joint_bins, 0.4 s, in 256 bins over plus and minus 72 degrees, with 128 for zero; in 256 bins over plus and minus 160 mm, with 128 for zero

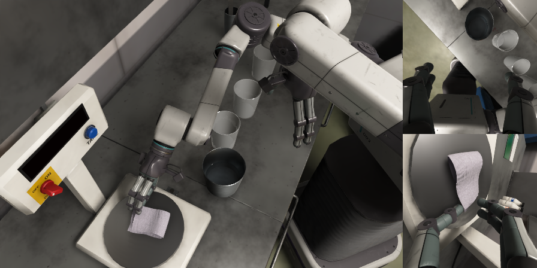R joints -53 144 66 91 89 -28 15, 845 -93 72, 59 50 -64, 41 49 76, 25, tips 0 -21 145, 12 21 147, -12 21 146. L joints 157 5 -104 66 -42 103 -29, 484 -78 322, 0 0 -100, 0 -100 0, 126, tips 0 75 145, 12 -74 147, -12 -74 147. Torso joints 115. Camera 798 260 854, -19 -54 -82, -94 34 0

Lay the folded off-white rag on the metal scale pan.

129 124 127 131 129 128 126 63 128 126 128 128 128 128 128 128 128 128 128 128 128 128 128 128 255 128 128 128 128 128 128 128 128 128 128
